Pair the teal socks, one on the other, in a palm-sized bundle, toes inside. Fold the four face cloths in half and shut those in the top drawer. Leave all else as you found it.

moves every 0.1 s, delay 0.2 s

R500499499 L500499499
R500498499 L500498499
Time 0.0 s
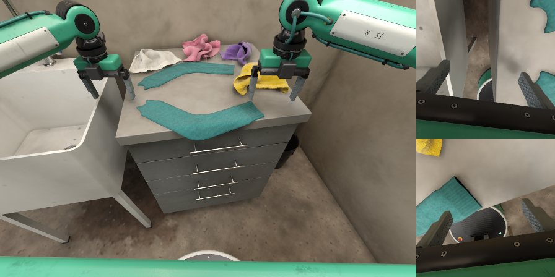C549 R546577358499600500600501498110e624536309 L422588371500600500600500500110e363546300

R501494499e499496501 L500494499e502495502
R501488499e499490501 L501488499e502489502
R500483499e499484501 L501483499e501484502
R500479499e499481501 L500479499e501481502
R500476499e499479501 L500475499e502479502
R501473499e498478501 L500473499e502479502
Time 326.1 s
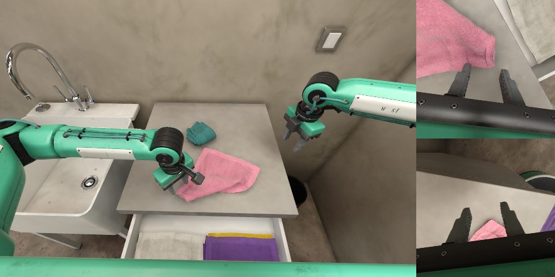C549 R572618348500600500532500405046e643549291 L475637317500600500428500431046e382579314

R483510495499513500500 L515495527499494500500
R479512494499516500500 L520501533499492501500
R479513494499517500500 L520502534499492501500
R480512493499517500500 L521501534499492501500
R480512493499517500500 L521501533500492500500
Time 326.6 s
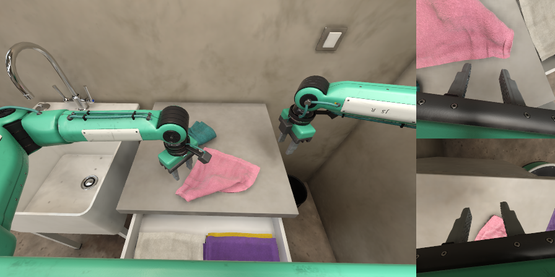C549 R566622347500600499516499401046e640549295 L480630327499600499433499425046e388574319

R480512493499517500500 L520501533500492500500
R479512494499517500500 L520501534500492500500
R479512494499517500500e486504515 L520501534500492500500
R479513494499517500500e487503514 L521501533500492501500
R479512494500517501500 L521500533500492501500
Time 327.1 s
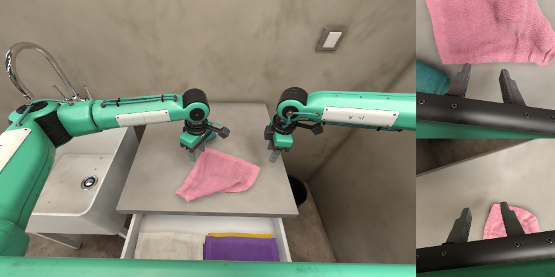C549 R555629344499600497484496401046e634552302 L491631346499600497445496416046e401575326

R481512494499516500500 L519502531500492500500
R488510495499510500500 L511507519
R495508498 L503513506
R498507498 L499516499
R499507498 L499515498
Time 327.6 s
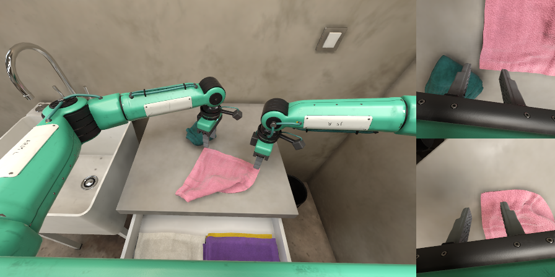C549 R546636341498600495458495409046e628555308 L500633362498600495457495410046e415576330

R500505499 L499510499500500500500e502503500
hold
hold
R499498499
hold
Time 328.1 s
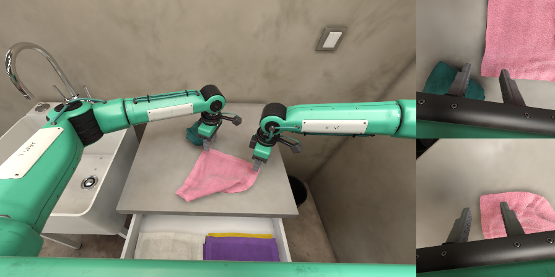C549 R546639341498600495457495410046e628557308 L501639363498600495457495410046e416578329

hold
R499504497 L497505498
R499509495 L495510497
R498511494 L493513496
R498511495 L494512496
R499509496 L496509496
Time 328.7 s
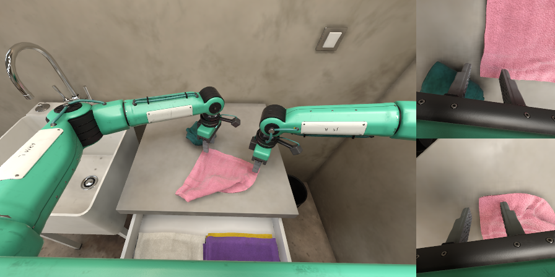C549 R545641340498600495457495410046e627558308 L500642362498600495457495410046e415579329

R500506498 L499506498
R500505499 L500505499
R499505499 L499505499
L499503499
hold
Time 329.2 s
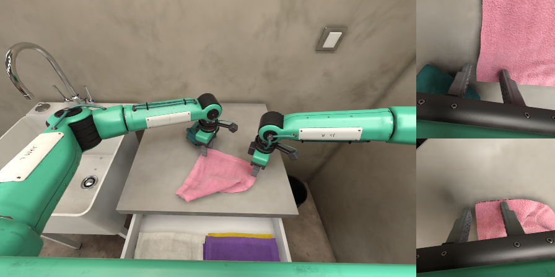C549 R545646339498600495457495410046e627561309 L498647361498600495457495410046e414582328

hold
R499501499500500500493 L499501499500500500494
R499501498500500500487 L499501498500500500487
L498501498
R499501498501500500493 L498501498501500500494
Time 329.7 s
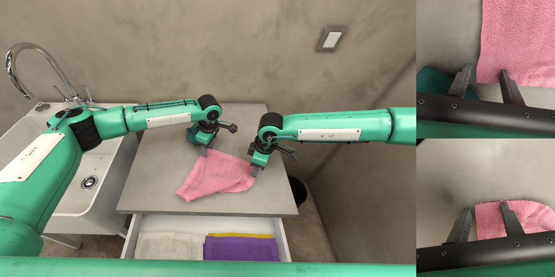C549 R545647339498600495458495410045e627561309 L498648361498600495457495410040e414583328

R499501497 L498501497
R499502497500500500494 L499502497500500500493
R499502497 L498502497
R499502497500500500493 L498502498500500500494
L498502497
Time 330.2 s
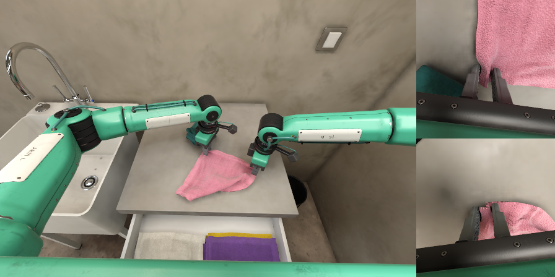C549 R545647339497600495458495410020e627561309 L498647361498600496457495410019e414583328

R499503497500501499495 L498503497500500500495
hold
R499503497500500500494 L498503497
R499503497500500500494
R499503497 L498503497
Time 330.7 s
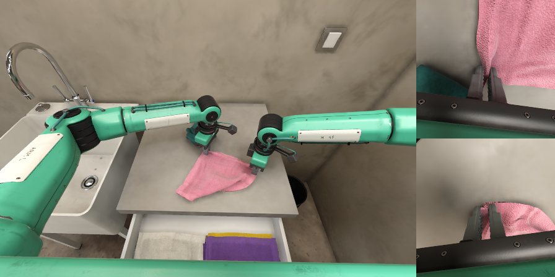C549 R544647338498600495457495410012e627561309 L497647360498600496457495410008e413583328

hold
hold
R499503498500500500490
hold
R500504498
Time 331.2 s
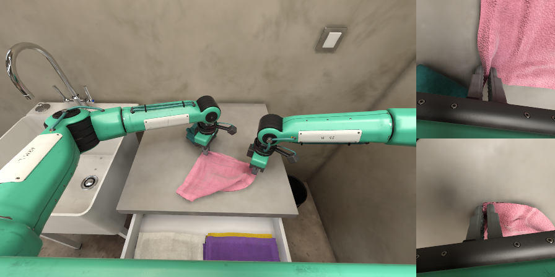C549 R544647338498600496457495410006e627561309 L497647360498600496457495410008e412583328

hold
hold
hold
R499494497500499499500 L498493497501500499500
R499485496501499498500e499489501 L497484495e496498500
R498479495502500498500e499486501 L497477495502499499495e493488501
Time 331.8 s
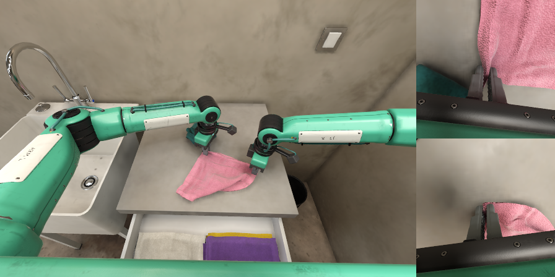C549 R544646337497600496457495410005e627561309 L497647360498600496457495410008e412583328

R497476495503500499500 L498474495502499499500
R498476495503500499500 L498474495502500499500
R499476495502499499500 L498476494502500499500
R502473495500497499500 L501473489501497500500
R506470494499495500500 L504470483499494500500
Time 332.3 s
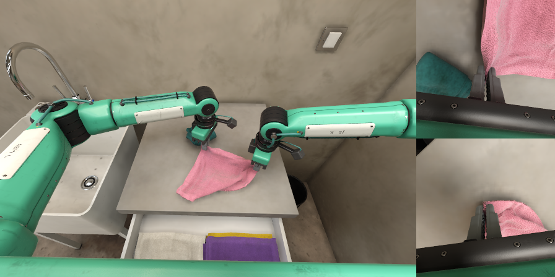C549 R543635335500600500458499409004e628555308 L496635357500600499457499410004e409577328

R509469492499493500500 L505468480499493500500
R509468492499493500500 L505469480498493500500
R508468492498493500500e508484490 L505469480498493501500
R508469493498493500500e507484490 L505469480498493501500e506484504
R508469493499493500500 L505469480499493500500
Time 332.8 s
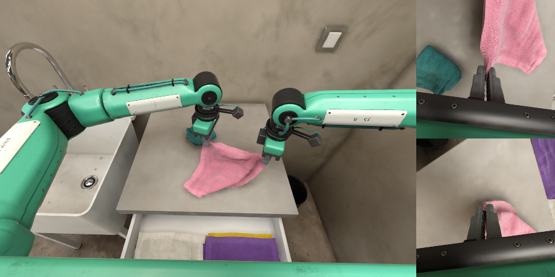C549 R547619332499600498467498406004e633548303 L499619348500600498468498405004e408571329

R509469492499493500500 L505468480499493500500
R508469492498492500500 L506468480498493501500
R508469493498492500500 L505469480498493501500
R508469494498493500500e502495495 L505469481498493500500e505471502
R508469493498493500500e505488490 L505469481498493500500e504466502
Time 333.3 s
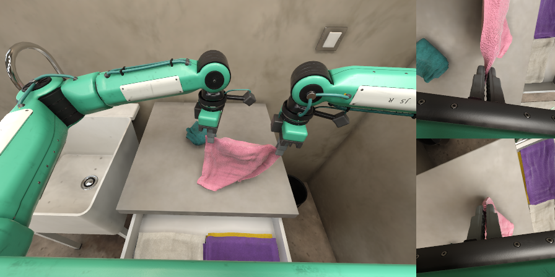C549 R552604328499600496479496402004e637541297 L502604339500600496479496402004e411563330

R508469492499493500500 L505468480499493500500e507474501
R508468492499493500500 L505469479499493500500e506479500
R508468493498493500500 L504468480498493500500e506469498
R508471493498494500500 L504472482498493501500e506469497
R504481495499496500500 L502481489e504481498
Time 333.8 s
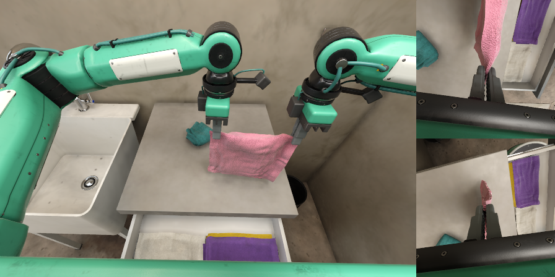C549 R556588325499600493492493401004e641535291 L505588329500600493492493401004e414549331

L500494495e500494499
Le499501500
hold
R499499499
L499499498500499500500
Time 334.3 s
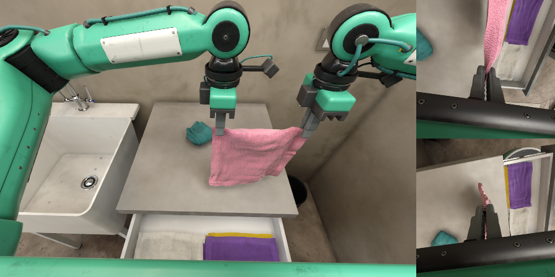C549 R559579323500600491498491400004e642532288 L506579324500600491498491400004e415539330

hold
R499499498
hold
hold
hold
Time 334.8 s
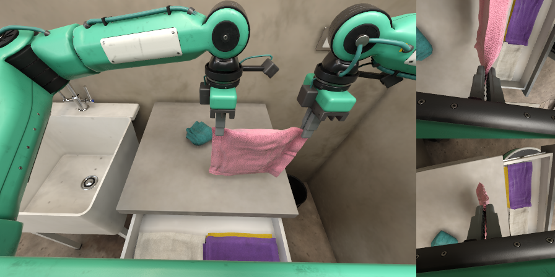C549 R559579323500600491498491400004e642533288 L506579324500600491498491400004e415539330

hold
hold
hold
hold
hold
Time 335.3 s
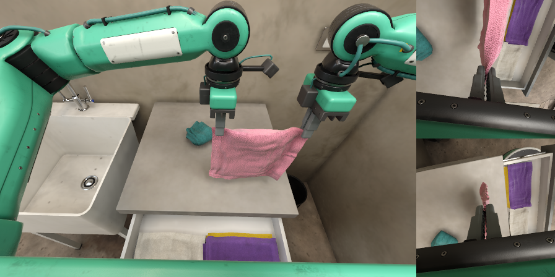C549 R559579323500600491498491400004e642533288 L506579324500600491498491400004e415539330

hold
hold
hold
hold
R499500480494499500500 L499500479494500500500
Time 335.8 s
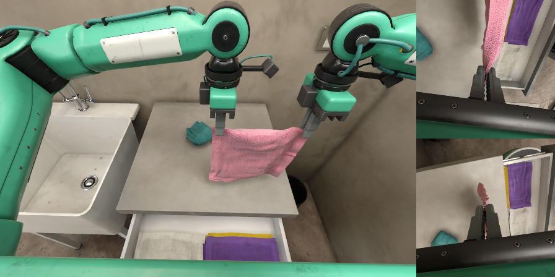C549 R559579323500600491498491400004e642533288 L506579324500600491498491400004e415539330

R499502460488499500500 L498501460487500500500
R499502451485500500500 L497502452485500501500
R498503453485500500500 L497503454485500501500
R498508463488500500500e503505497 L498509464488500500500e500514502
R498514473492500500500e503506498 L498516473492499500500
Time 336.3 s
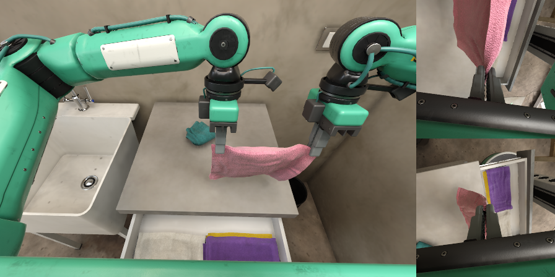C549 R559580308499597475498475403004e644534286 L506580309499597475498475403004e416543331

R498517478494500500500e504507498 L498518477494499500500
R499518477495500500500 L498518478495500500500
R499518477495500500500 L498519478495500500500
R499519479496500500500 L498519480496500500500
R498522489497500500500 L499521489
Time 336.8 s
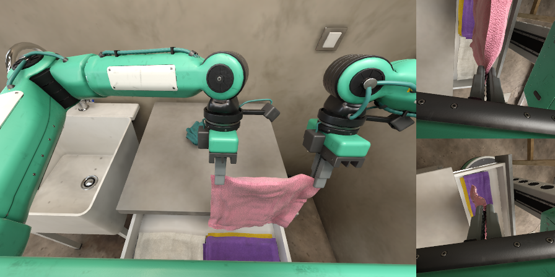C549 R558589294499593463498463407004e646538284 L506589295499593462499462407004e416550332

R498524499 L499525499499500500500
R499526504 L499526504
R499526505 L499526505
R499525504e499509505 L499526504
R499524504e497508506 L499524505
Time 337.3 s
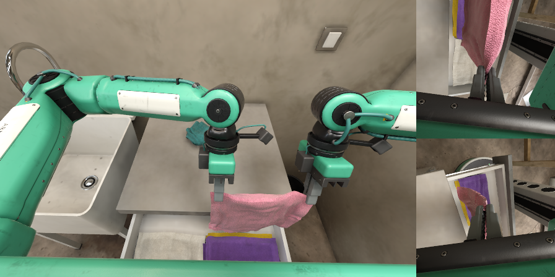C549 R558601291499591459498459409004e646544286 L506601292499591459499459409004e416559332

R499518511e498505506 L499518511
R499510519 L500511519
R500506523 L500507523
R500506524 L500506523
R499507523 L500506522e499502499
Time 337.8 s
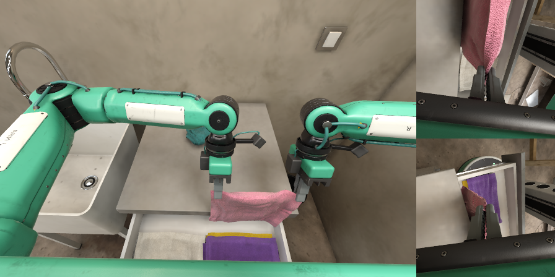C549 R558612298499591459498459409004e645548289 L506612299499591459499459409004e415566331

R499507522 L500507522e500500500
R499511522 L499511522499500500500
R499515522499500500500 L499515522
R499515522 L500515523499500499500
R500517522499500500500 L500516522
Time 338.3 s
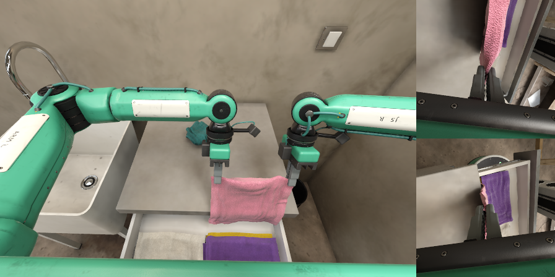C549 R559617311499591459498459409004e641550294 L506617312499591458499458409004e414567331

R500516522 L500517521499500500500
R499516521499500500500e488505514 L500517521
R499516521 L500516521499500500500
R499516521499499500500 L500515521
R500513521 L500513521
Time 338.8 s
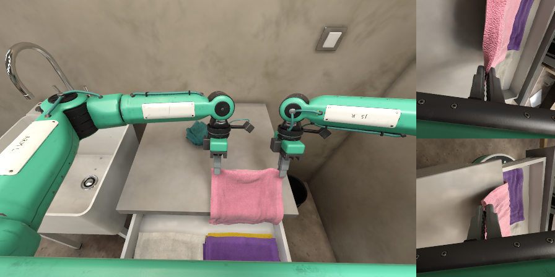C549 R559627323499590457498457410004e636554300 L507627324499590457498457410004e416573330

R500509520500500500500 L500510520
R499508519 L500508519
R499508518 L500508518
R500508519 L499508519
R499508519 L499508519e510501502
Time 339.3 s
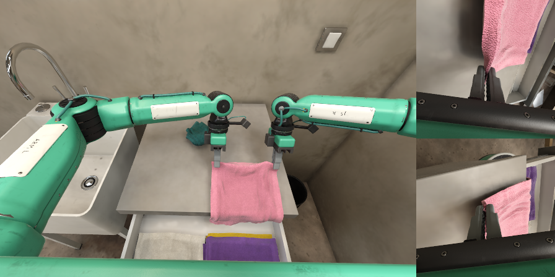C549 R559634335499590456499456410004e631558305 L507634336499590456498456410004e419576330

R499508519e487503511 L500508519e510500502
R499508519 L500508519
R500507518 L500507518
R500507516 L500507517
R500506517 L500507516
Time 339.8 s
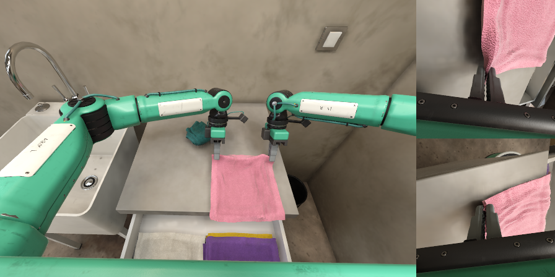C549 R559638346499590456499456410004e625559310 L507638347499590456498456410004e423576331

R499506517 L499507516
R499507516 L499506517
R499506515 L500506515
R499503509 L500504509
hold
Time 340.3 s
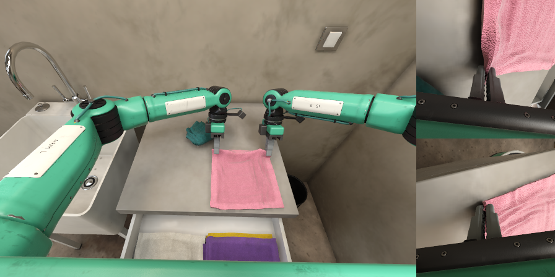C549 R559643355499590456499456410004e620562314 L507642356499590456498456410004e429578331

hold
hold
hold
R499499500503500500510 L499499500503500499510
R499499501506500500512 L499499500506500499512
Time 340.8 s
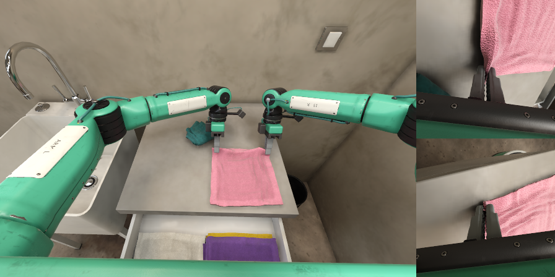C549 R559643357499590456499456410004e618563315 L507643358499590457498457410004e431578331

R499499501508500500500 L499499500507500500500e496493501
R499499501508500500508 L499499500507500500508
R500499501508500500500 L499499501508500500500
R499499501508500500500 L499500502508500500500
R499499505508500500500 L499500505508500499500
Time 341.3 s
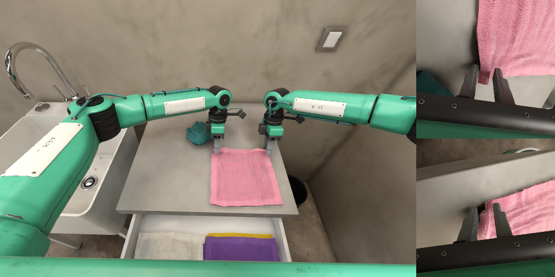C549 R559643358499594467499467406024e621562313 L507643359499594467498467406024e428576332

R500500508507500499500 L499499508508500499500
R499500510507500499500 L499500510508500500500
R499500510508500500500 L499500511508500500500
R499500510508500500500 L500500510507500500500
R500498509508500500505e499496501 L500498509507500500505
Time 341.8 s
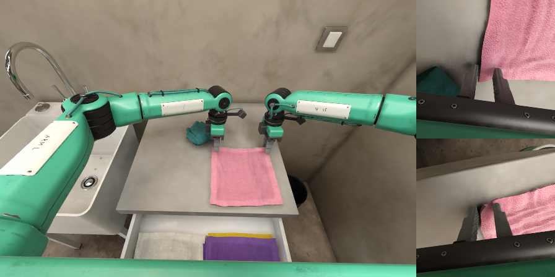C549 R559644361500598479498479402024e623560312 L507644362500598480498480402024e425574332

R500492506506500500500 L500492506506500499500
R500485503504500500508 L499485502505500499505
R500482501503500500500 L500483501504500500500
R501481501503500500505 L501482500503500500506
R501482501503500500500 L501481501503500500500
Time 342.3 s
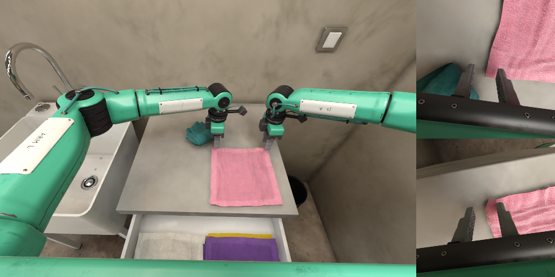C549 R560642366500600491499491400035e625558310 L508641367500600492498492400034e424571332

R500483501503500500500 L500483501503500500500
R500489500 L499489500
R499495499
hold
hold
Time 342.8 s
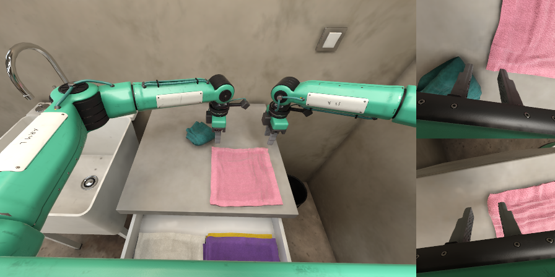C549 R560633367500600496499496400040e627554309 L508633368500600497498497400040e423567332

hold
hold
R496503479501500500503 L500503479501500500503e497499500
R493507460502500500507 L501507459501499500506
R492508451502500500500 L501508450502499500500
R491507452502500500503e510500490 L502509451502500500504
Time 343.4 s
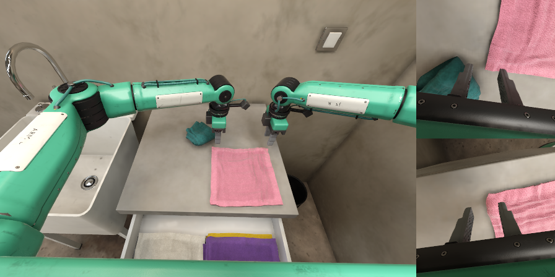C549 R560634363500600496499496400043e628554307 L509634364500600497498497400044e422566332

R491509453 L502510453501500500500
R492509456 L501510456
R495510472500500500500 L500511472500500500500
R497510489 L499511490
R499511498 L499512499
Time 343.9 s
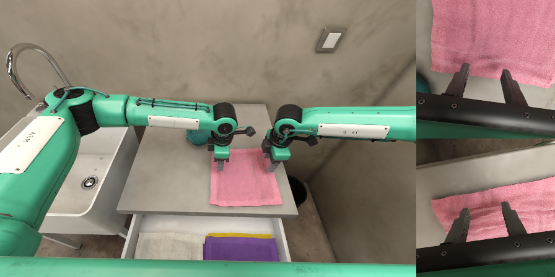C549 R556639341500600500499500400050e635556301 L510639342500600500499500400050e419570331

R499511500 L499512500
R499509500 L499509499
R499506499 L499506499e500502500
R499504499 L499505499e503499501
R499504499 L499504499e501502500
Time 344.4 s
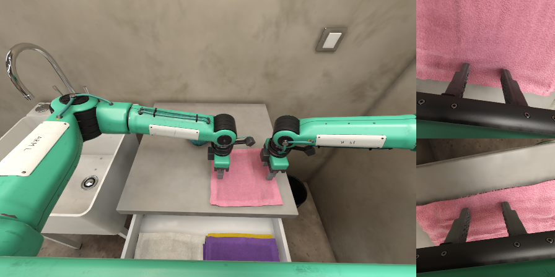C549 R555646337500600500499500400050e635559301 L510646337500600500499500400050e419574331

L500502499e501502500
Le500501500
L499501499
hold
R499502499500500500494 L499501499500500500494
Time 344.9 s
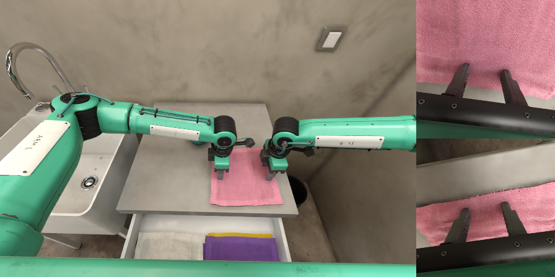C549 R555646337500600500499500400050e635560302 L510647338500600500499500400050e420573331

hold
L499501499500500500497
R500502499
hold
hold
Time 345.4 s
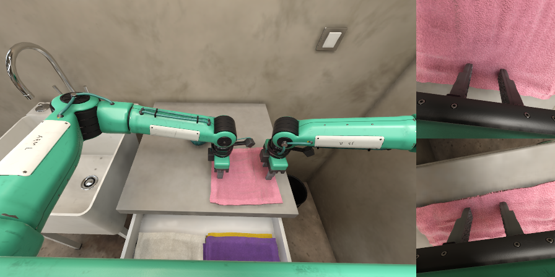C549 R555646337500600500499500400044e635560302 L510647338500600500499500400042e419573331

hold
hold
L499501499500500500503
hold
hold
L499501499500500500497
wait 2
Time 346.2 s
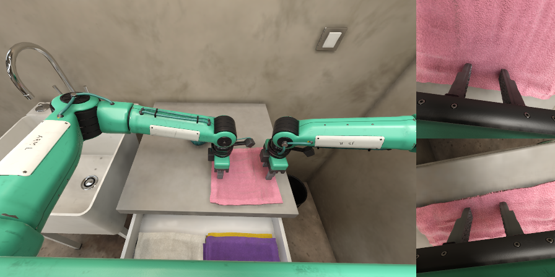C549 R555646337500600500499500400044e635560302 L510647338500600500499500400044e420573331

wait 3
L499501499500500500503
hold
L499501499500500500497
hold
hold
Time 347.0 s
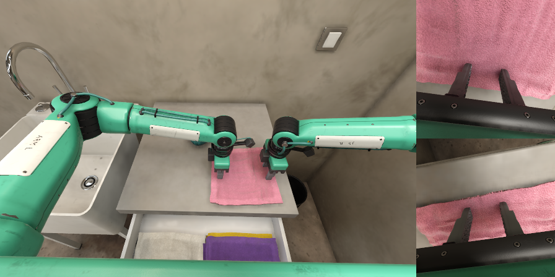C549 R555646337500600500499500400044e635560302 L510647337500600500499500400044e420573331

hold
hold
hold
L499501499500500500503
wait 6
L499501499500500500497
hold
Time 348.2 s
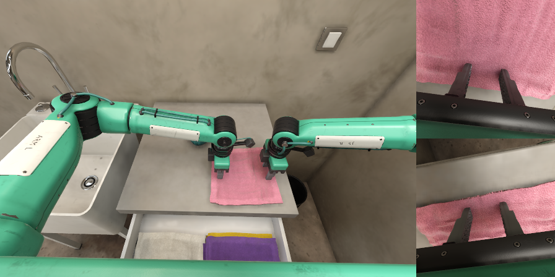C549 R555646337500600500499500400044e635560302 L510647337500600500499500400044e420573331

hold
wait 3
L499501499499500500503
hold
hold
L499501499500500500497
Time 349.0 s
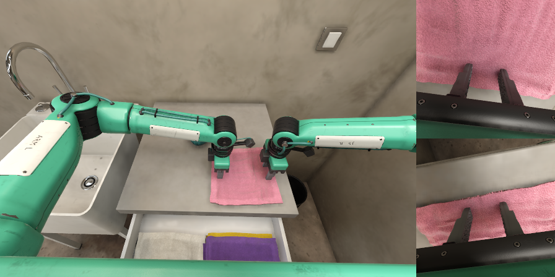C549 R555646337500600500499500400044e635560302 L510647337500600500499500400045e420573331

hold
hold
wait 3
L499501499500500500503
hold
hold
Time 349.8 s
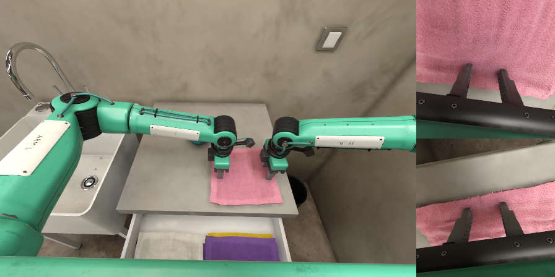C549 R555646337500600500499500400044e635560302 L510647337500600500499500400042e420573331

R500502499500500500493 L499501499500500500493
hold
hold
R500502499500500499504
hold
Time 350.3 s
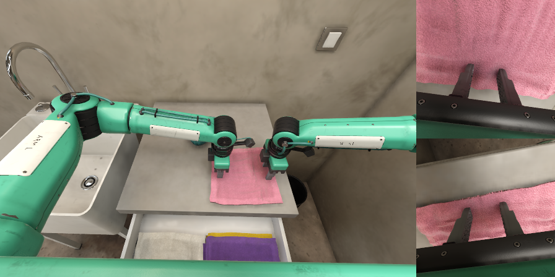C549 R555646337500600500499500400044e635560302 L510647337500600500499500400038e420573331

hold
R500502499500500500497
hold
hold
hold
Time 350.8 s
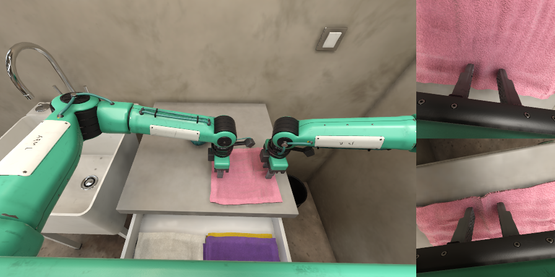C549 R555646337500600500499500400036e635560302 L510647337500600500499500400038e420573331

R500502499500500500496 L498502499500500500494
hold
R500502499499500500497
hold
hold
hold
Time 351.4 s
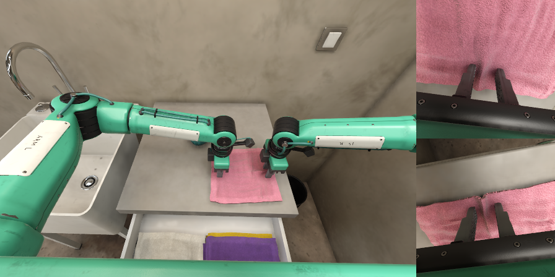C549 R555646337500600500499500400029e635560302 L510647337500600500499500400032e419573331

hold
hold
R500502499500500500503
hold
hold
R500502498500500499497
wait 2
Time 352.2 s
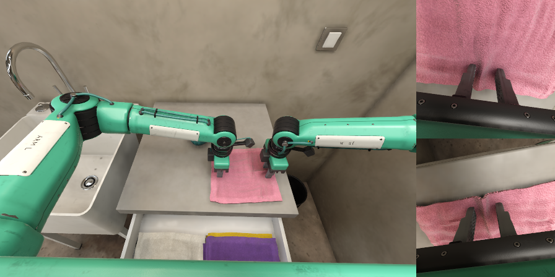C549 R555646337499600500499500400032e635560302 L510647337500600500499500400032e419573331

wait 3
R500502499500500500503
hold
hold
R500502499500500500497
hold
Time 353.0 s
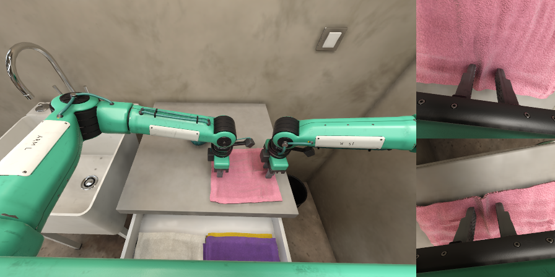C549 R556646337500600500499500400032e635560301 L510647337500600500499500400032e419573331

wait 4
R499502499500500500503
hold
hold
R500502499499500499497
hold
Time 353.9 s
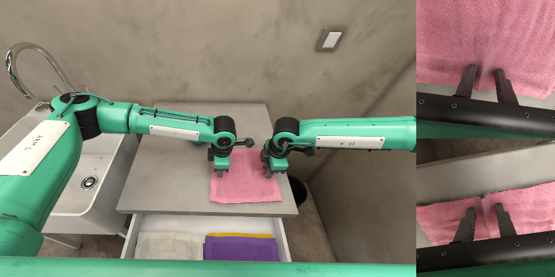C549 R555646337500600501499501400032e635560301 L510647337500600500499500400032e419573331

R499502499500500500500
hold
hold
hold
R500502499500500500503
